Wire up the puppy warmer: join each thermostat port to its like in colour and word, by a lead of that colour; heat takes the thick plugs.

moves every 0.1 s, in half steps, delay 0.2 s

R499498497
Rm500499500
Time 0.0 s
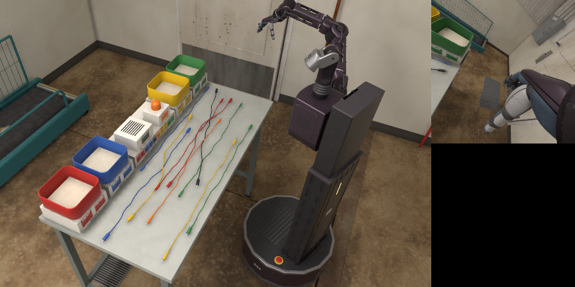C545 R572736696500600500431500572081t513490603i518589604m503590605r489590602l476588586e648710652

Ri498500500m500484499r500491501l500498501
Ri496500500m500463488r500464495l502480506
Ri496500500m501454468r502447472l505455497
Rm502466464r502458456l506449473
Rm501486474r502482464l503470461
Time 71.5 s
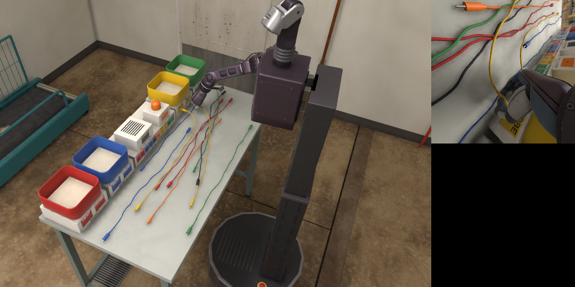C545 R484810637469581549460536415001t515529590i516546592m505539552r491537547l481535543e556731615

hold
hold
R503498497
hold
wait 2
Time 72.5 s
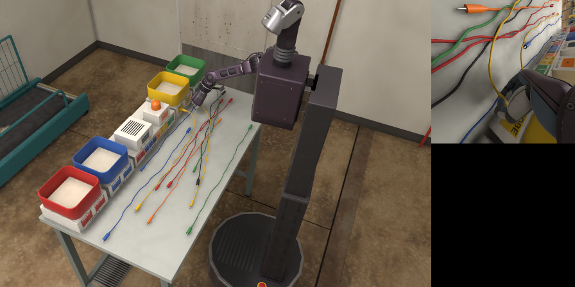C545 R484810638474584547462536415001t515529590i516546592m505538553r491537547l481535543e552731614

R491496501
R490496502
R490498504
R490498502
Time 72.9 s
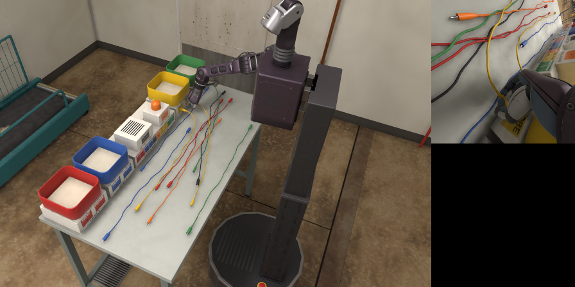C545 R482810638486590542466535413001t515529590i516546592m505538553r491537547l481535543e543730612

R493498501503504508500
R495498502508508516500
R500498500511510522500
R498498499511508522500
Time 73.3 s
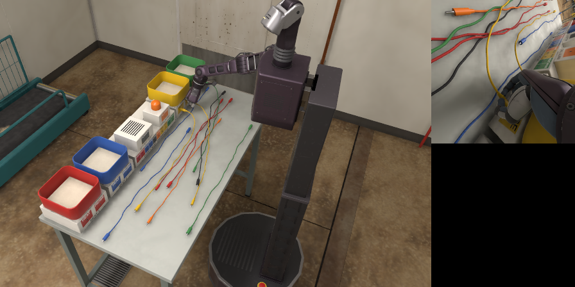C545 R480810639484589543463535414001t515529590i516546591m505538553r491537547l481535543e544730612

hold
R496498500502502505500
Rt501510496i502490493
R496498500t502512495i503488492
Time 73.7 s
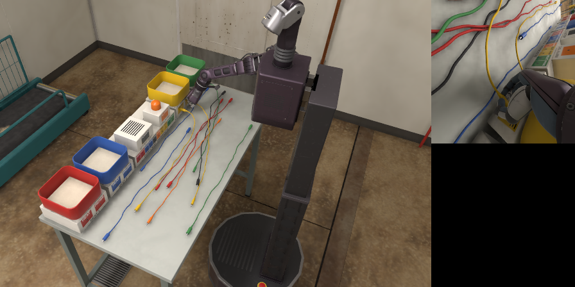C545 R480810640476584549455535418001t514529590i516546592m505538553r491537547l481535543e549732613

Rt502514493i503486490
Rt502516492i503485488
Rt502517490i504483486
Rt503519489i505482485
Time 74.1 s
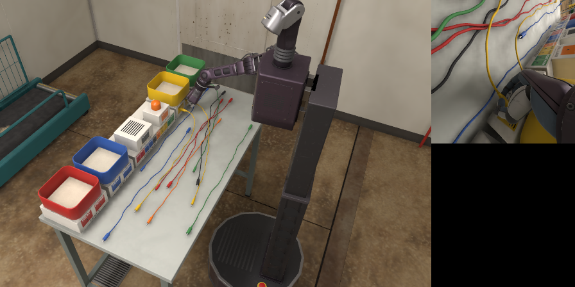C545 R479810640476584549455535418001t514529590i516546592m505538553r491537547l481535543e549732613

R499496497503496503500t503520488i505481484
R501494498506490511500
R503492499510486517500
R503492499509484519500
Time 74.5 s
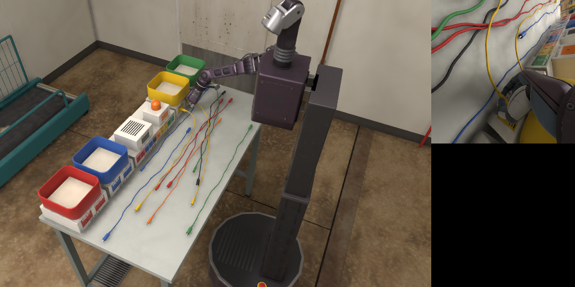C545 R479810640474583549456536418001t514529590i516546592m505538553r491537547l481535543e551732613

R498492499509486515500
R492494503
R485496505
R482496508
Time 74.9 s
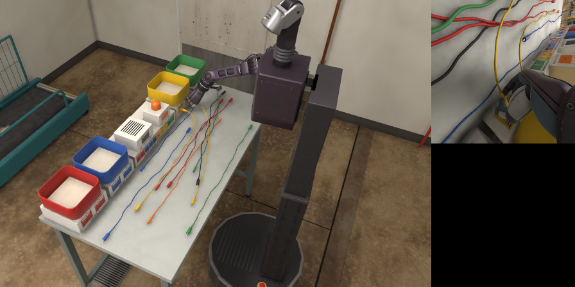C545 R479809640461577551460536416000t514530590i516546592m505538553r491537547l481535543e554733613

R479494509
R476494510
R476494510t502518491i505480484
hold
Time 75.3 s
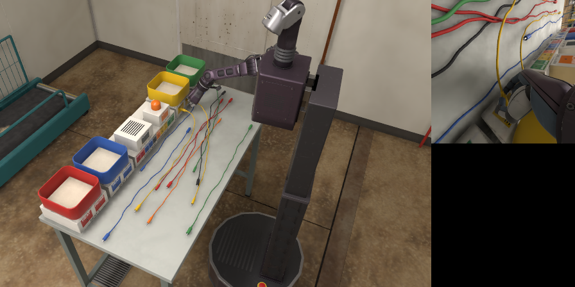C545 R477809641461577551461536415000t516531588i516546591m505538553r491537547l481535543e551733612

R484490502t501517490i504482486
R489486495499502502500t502517489i504482487
R490488494i504482486
Rt502518487
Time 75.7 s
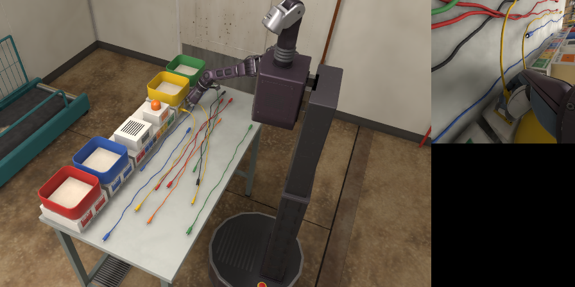C545 R477810642460576551461537415000t516534588i516543590m505538553r491537547l482535543e551734612

Rt502520486i505481484
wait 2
R493490495i505481483
R498492495t501514491i503487489m500499502r500499502l500500501
Rt499501498i500500497m500499503r500499503l501498505
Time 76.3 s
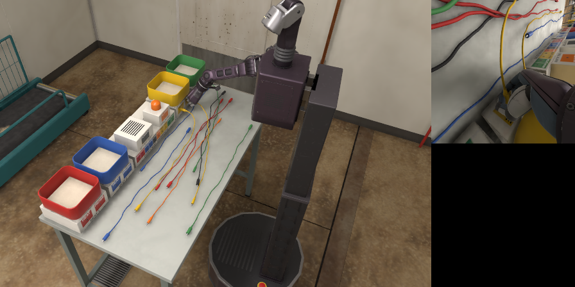C545 R477810642460576551461536415000t516534590i516542592m505538553r491537547l481535542e551734612

R498492495497502497500t498492501i498510500m500499508r501498507l500499505
R502492490494506489500t498490501i498512500m500499505r500499504l500499504
R507492483489510478500t499491501i499511500
R513494484486512471500t500496500m500500502r500500502l500500503
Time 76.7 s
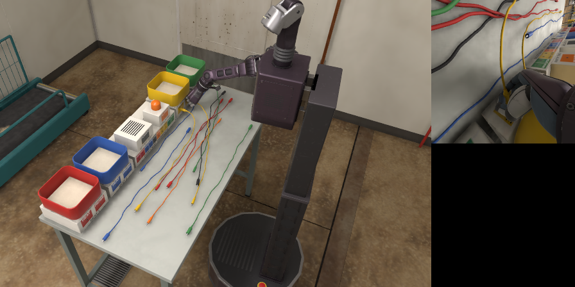C545 R477810642461577551460536415000t515531590i515549592m506537558r492535552l482534547e551733612

R514496486486512471500i500501500m500500503
R512496492491508481500i500498500
R507498494t500501500r500500501l500499501
Rr500499501
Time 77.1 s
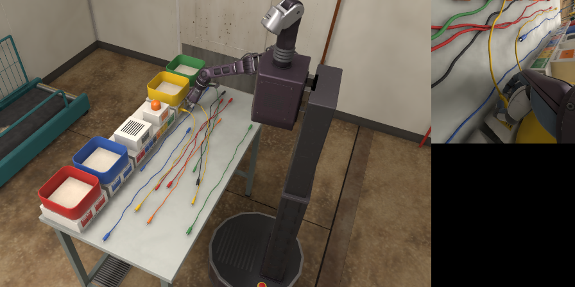C545 R480809639478586546460536415009t515525590i515556592m505537562r492534554l482533550e548731613

hold
hold
R500500496t500503500i501495500
R500500494
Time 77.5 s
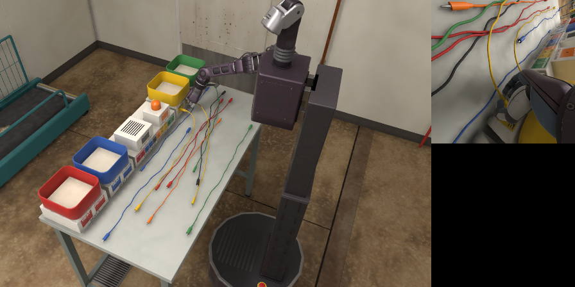C545 R480809639480587546460536415008t515525590i515554592m506537562r492534555l482532550e548731613

Rt500503500i501495500
Ri500495500
Rt500502500i500495500
Rt500498500i501495500
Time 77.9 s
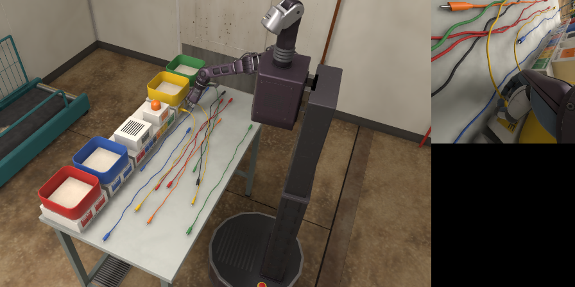C545 R480809639480587546460536415001t515528591i515547592m506537562r492534555l482532550e548731613

R496498500t500500499i500499499
R494498504t501506496i501495496m500500498r500500498l501501498
R489498506t501512494i502491493m500500497
R484498508t501513494i502489493r500500497l501500498
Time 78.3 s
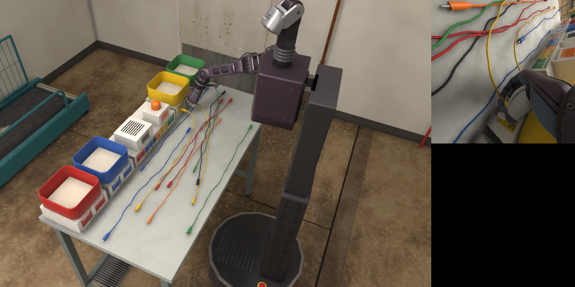C545 R480809639480587546460536415000t515529590i516545591m506537561r492534554l482533549e547731613

R476496510t501513494m500500497l500500498
R474496511r500500498
R476496512i502488493m500500497r500500498l500500498
R479496509r500500498l500500498
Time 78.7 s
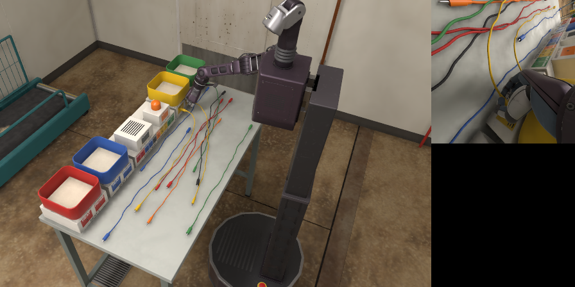C545 R479809640480587546461536415000t516530589i517545591m506537558r492534552l483533547e543731611

R490496504500502500500
R498496499m500500498r500500498l500500498
R501496498
hold
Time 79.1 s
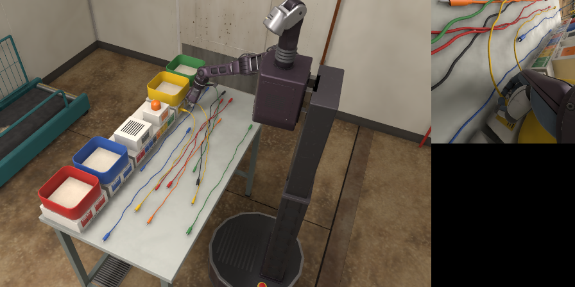C545 R479809640480587546461536415000t516530590i516545591m506537556r492533550l483533545e544731612

Rt501513493i503488492m500501498r500501499l500501499
hold
hold
R497498497t501511494i502490493
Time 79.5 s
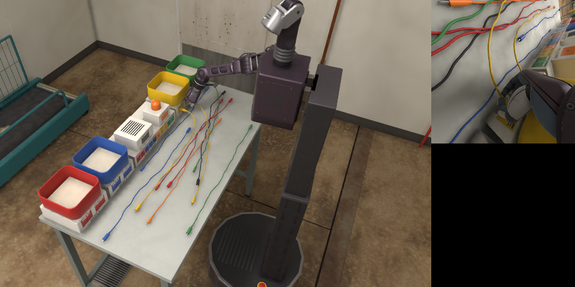C545 R479809640480587546461536415000t515530590i516544591m506538553r492534548l482534543e545731612

R499496497t500503499i501499498m500499504r500500502l500500501
R502490496t499493502i499511500m500500505r500500505l500499505
R506482492t499489501i498515500m500498507l500499504
R519472480t499489501i498513501m500500506l500499503
R535464467t499494499r499500502l500500502
R553462446i499501500
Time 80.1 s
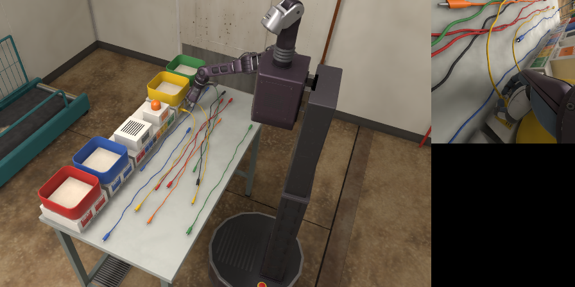C545 R480807639480587546461536415011t515523591i515556591m506536559r492534553l482533547e550730615

R567466426r500500502e587462536
R578470407l500500501
R583474398498498499500
R585478394t500500501
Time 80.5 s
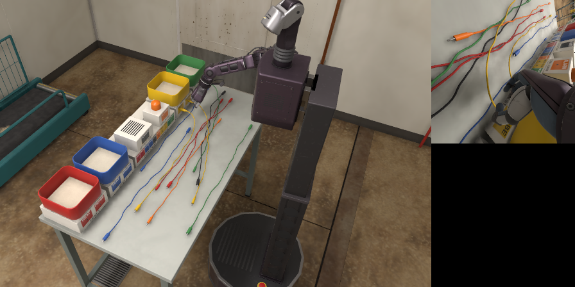C545 R492800626480586546460536416017t514519590i514559592m506537562r492534555l482533549e566723621

R585482394
R587488393
R586490393
R581492399
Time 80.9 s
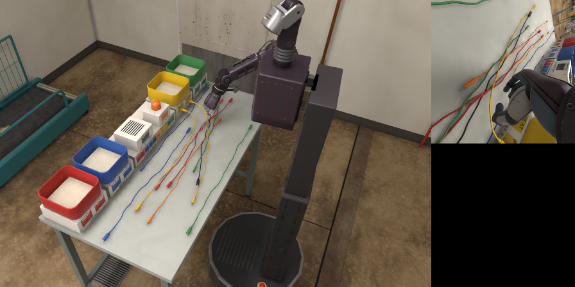C545 R510796605480587546461536415017t514519591i514559592m506537562r492534555l482533550e580716623

R573492411
R553494433
R534496455
R516500476
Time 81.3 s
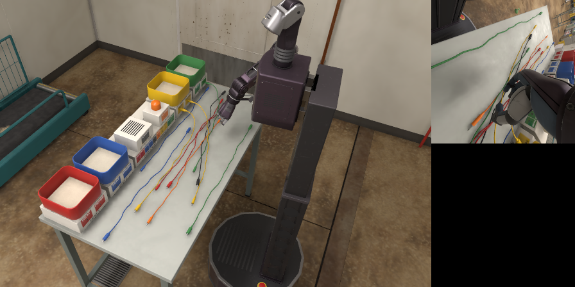C545 R523795590480587546461536415017t514519591i514559592m506537562r492534555l482533550e587716622

hold
hold
hold
hold
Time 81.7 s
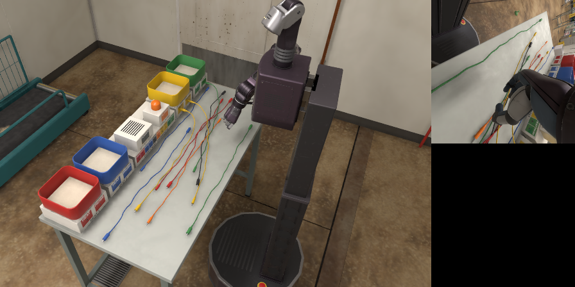C545 R526795586480587545461535415017t514519591i514559592m506537562r492534555l482533550e588716621

hold
R498500499
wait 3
B500496500
B499486500
B497473500
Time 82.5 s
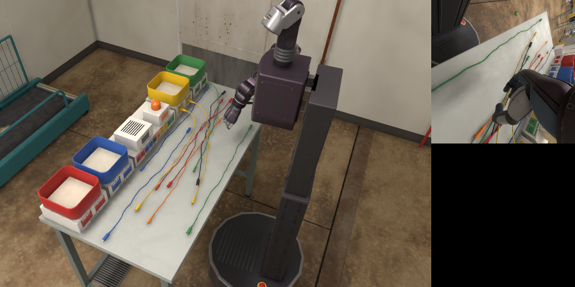C545 R526795586480587545461536415017t514519591i514559592m506537562r492534555l482533550e588716622

B495462500
B495454499
B495452499
B495456500
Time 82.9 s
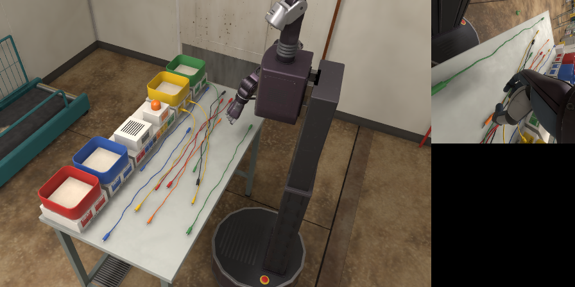C545 R533795599480587545461536415017t514519591i514559592m506537562r492534555l482533550e595716635

B496464500
B498477500
R495498491
hold
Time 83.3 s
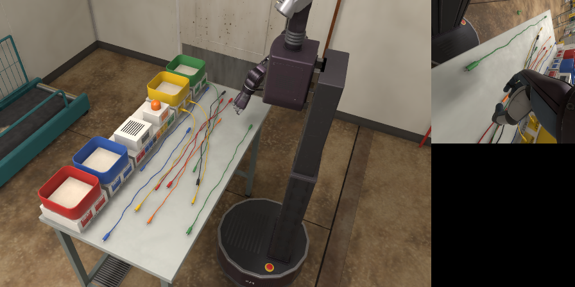C545 R540795614480587545461535415017t514519591i514559592m506537562r492534555l482533550e601717649

hold
hold
hold
hold
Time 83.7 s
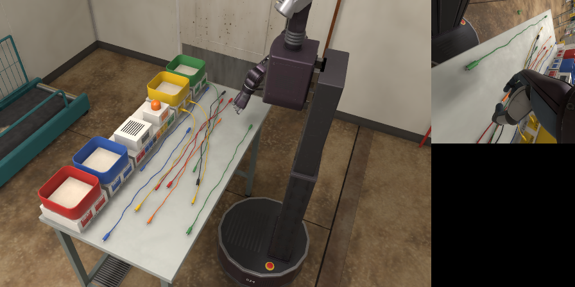C545 R539794613480587546461536415017t514519591i514559592m506537562r492534555l482533550e601716649

hold
hold
hold
R502500496499506502500
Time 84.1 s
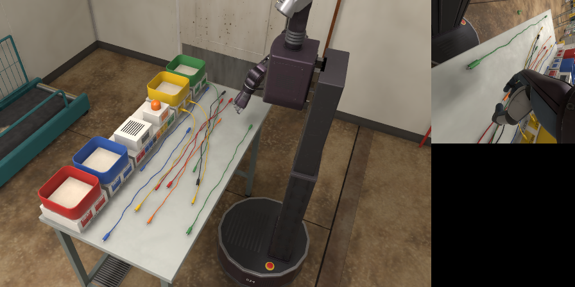C545 R539795614480587545461535415017t514519591i514559592m506537562r492534555l482533550e601716649

R504502495498514504500
R506504490497526507500
R508506486496536509500
R511506483495546511500
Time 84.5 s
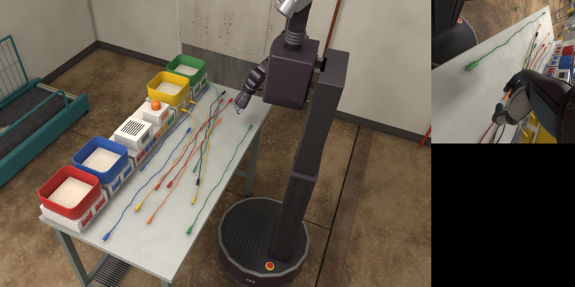C545 R540795613483587546450533420017t514519591i514559592m506537562r492534555l482533550e603717648

R512508481495552513500
R513508479498554514500
R513506479500554515500
R515502480500554515500
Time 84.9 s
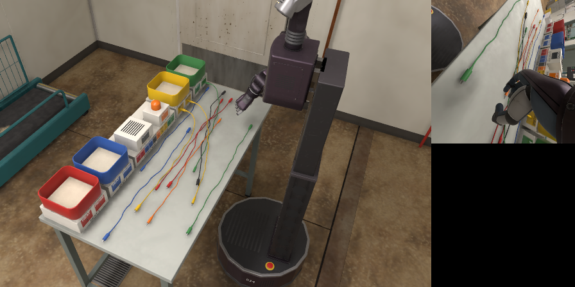C545 R543797610491587548426526438017t514519591i514559592m506537562r492534555l482533550e611724641

R515500480502554516500
R514500482504554517500
R514502482507556516500
R515508480507556514500
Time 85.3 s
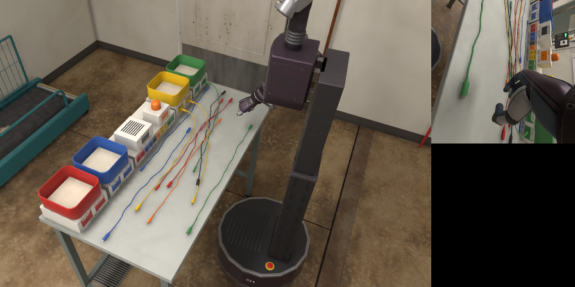C545 R547797606501586551405516474017t514519591i514559592m506537562r492534555l482533550e621733626

R515518480508554512500
R514530482510554513500
R514540482510554513500
R512542481511552511500
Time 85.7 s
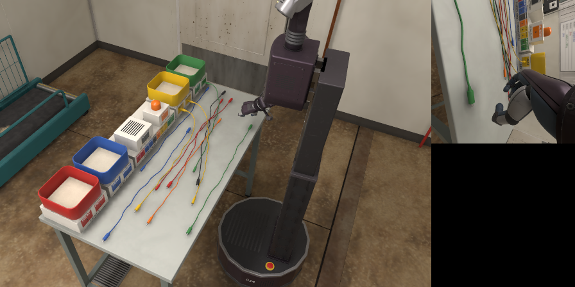C545 R550800603511584552401509507017t514519591i514559592m506537562r492534555l482533550e628741604

R511540483510546508500
R507530488508534506500e487518421
R504520491506522502500e490510440
R502510494e496504464
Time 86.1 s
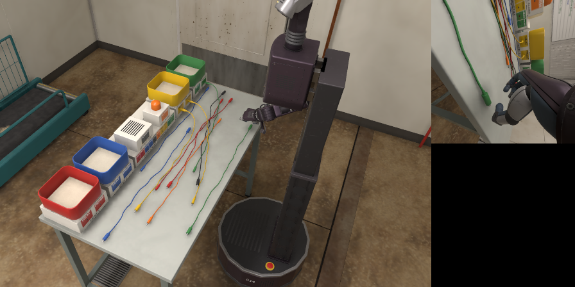C545 R553807600522582552408501538017t514519591i514559592m506537562r492534555l482533550e626747585

Re498500488
R498500499500500500500
hold
hold
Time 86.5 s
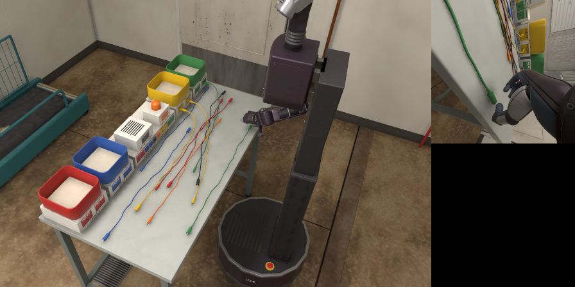C545 R554809600525582552409500542017t514519591i514559592m506537562r492534555l482533550e626747580

hold
R496500498
R494500498
hold
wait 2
